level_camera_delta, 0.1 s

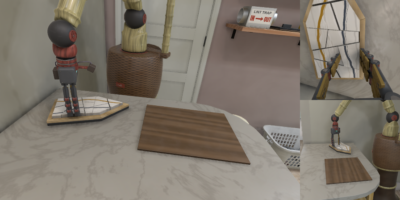R -273 377 591, -1 100 5, 28 5 -96, 54. Base. Camera 432, 4 48 88, 100 -9 0

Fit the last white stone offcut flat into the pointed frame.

R500503499502500500515 B500500500
